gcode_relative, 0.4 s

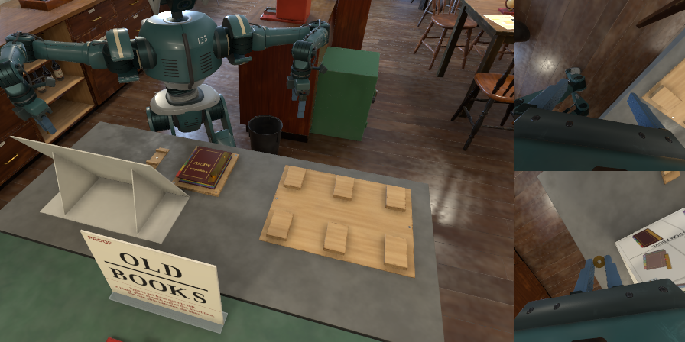R 228 -486 173, -13 15 -98, 79 62 -1, 20. L 329 349 139, -1 0 -100, 97 -26 -1, 110. Base. Camera 1318 -189 820, -69 27 -67, 35 94 1

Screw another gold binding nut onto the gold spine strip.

T1 G91 G1 X13.9 Y87.0 Z-13.0 A-1.5 B-1.7 C46.2 S0.2
